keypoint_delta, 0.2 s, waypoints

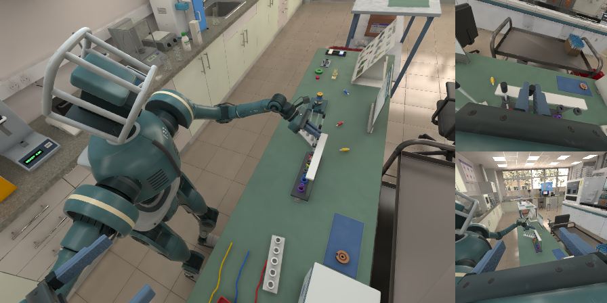R -190 321 78, 62 10 78, 78 -15 -60, 110. L 291 686 654, 75 52 -41, -48 0 -88, 10. Base. Camera 924, -9 75 65, 99 12 0

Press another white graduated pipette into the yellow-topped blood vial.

R500500500 L499504500505501509496501492 B500500500
